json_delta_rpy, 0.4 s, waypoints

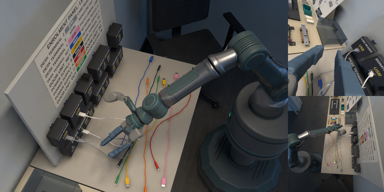R 516 653 197, 47 73 -50, 88 -38 27, 36. Base. Camera 117 1003 1254, 30 -48 -82, -86 -52 -1

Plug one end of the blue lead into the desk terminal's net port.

{"arm": {"position": {"x": -70.0, "y": -24.1, "z": -21.2}, "rotation": {"roll": 7.0, "pitch": 2.7, "yaw": 25.4}}, "base": {"forward": 0.1, "left": 0.1, "turn_left": 0.0}}
